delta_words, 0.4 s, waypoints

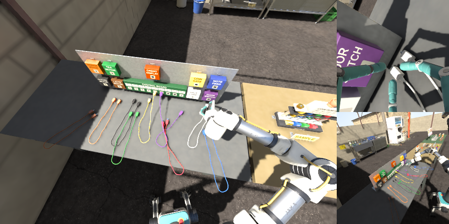R 271 708 411, 20 60 77, -15 80 -58, 30, tips 0 -21 200, 19 10 199, -18 11 200. Base. Camera 750, 0 89 46, 100 0 0

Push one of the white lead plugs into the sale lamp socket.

R left 8 down 20 away 7 tipaway 2 close 1t500499500i500500500m499501500 B500500500
